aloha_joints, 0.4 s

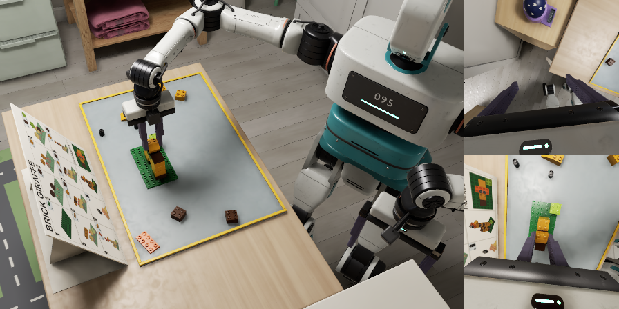R joints 99 77 -99 88 -88 89 129, 437 -502 120, 0 0 -100, -88 48 0, 31. L joints 112 36 -90 89 -72 103 -125, 475 180 285, 0 0 -100, 0 -100 0, 128. Torso joints 326. Base. Camera 1082 162 1193, -54 -33 -77, -58 81 6
[1.955, 0.631, -1.568, 1.556, -1.257, 1.801, -2.178, 1.00, 1.724, 1.345, -1.730, 1.537, -1.536, 1.561, 2.255, 0.24, 0.326, 0.000, 0.000, 0.000]

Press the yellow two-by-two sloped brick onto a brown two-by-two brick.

[1.955, 0.627, -1.569, 1.551, -1.258, 1.801, -2.179, 1.00, 1.684, 1.343, -1.742, 1.533, -1.541, 1.511, 2.254, 0.16, 0.326, 0.000, 0.000, 0.000]
